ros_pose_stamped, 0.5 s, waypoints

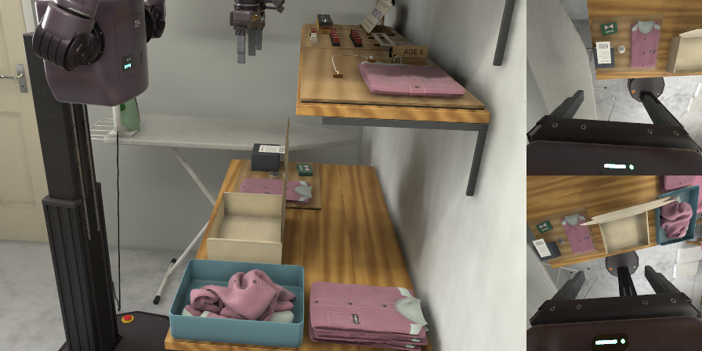R 437 88 545, 0 0 -100, 0 -100 0, 110. L 360 515 488, 0 0 -100, 0 -100 0, 110. Base. Camera 776 -1262 798, -19 89 -41, 98 22 2
right_pose: {position: {x: 0.4367, y: 0.0881, z: 0.5455}, orientation: {x: 1.000, y: 0.000, z: -0.002, w: 0.002}}
right_gripper: {position: 0.1100}
left_pose: {position: {x: 0.3603, y: 0.5148, z: 0.4880}, orientation: {x: 1.000, y: 0.001, z: -0.002, w: 0.002}}
left_gripper: {position: 0.1100}
base: {forward: 0.0000, left: 0.0000, turn_left: 0.000}

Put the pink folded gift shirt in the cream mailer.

right_pose: {position: {x: 0.4302, y: 0.0791, z: 0.5379}, orientation: {x: 0.999, y: -0.043, z: -0.022, w: 0.017}}
right_gripper: {position: 0.0750}
left_pose: {position: {x: 0.3592, y: 0.5146, z: 0.4685}, orientation: {x: 1.000, y: 0.000, z: -0.001, w: 0.001}}
left_gripper: {position: 0.0740}
base: {forward: -0.0001, left: -0.0001, turn_left: 0.000}
